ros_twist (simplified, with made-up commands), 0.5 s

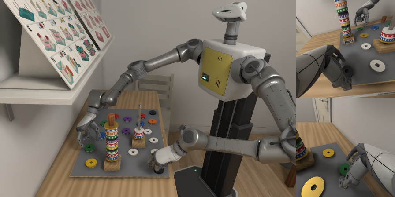R 794 -40 911, -16 32 -94, 95 32 -5, 41, tips 13 12 130, 16 90 131, 7 47 80, -11 43 71. L 531 211 902, -8 -34 -94, -99 13 4, 39, tips 13 -13 128, 16 -89 129, 7 -47 80, -11 -44 71. Base. Camera 882 816 1569, -38 -82 -44, -92 40 5

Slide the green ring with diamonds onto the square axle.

right_twist: {linear: {x: 0.010, y: -0.001, z: -0.013}, angular: {x: 0.00, y: 0.00, z: -0.04}}
right_gripper: {position: 0.041}
right_thumb: {thumb_x: 0.000, thumb_y: 0.000, thumb_z: 0.000}
right_index: {index_x: 0.000, index_y: 0.000, index_z: 0.000}
right_middle: {middle_x: 0.000, middle_y: 0.000, middle_z: 0.000}
right_ring: {ring_x: 0.000, ring_y: 0.000, ring_z: 0.000}
left_twist: {linear: {x: -0.001, y: 0.001, z: 0.000}, angular: {x: 0.00, y: 0.00, z: 0.00}}
left_gripper: {position: 0.039}
left_thumb: {thumb_x: 0.000, thumb_y: 0.000, thumb_z: 0.000}
left_index: {index_x: 0.000, index_y: 0.000, index_z: 0.000}
left_middle: {middle_x: 0.000, middle_y: 0.000, middle_z: 0.000}
left_ring: {ring_x: 0.000, ring_y: 0.000, ring_z: 0.000}
cmd_vel: {linear: {x: 0.000, y: 0.000}, angular: {z: 0.000}}
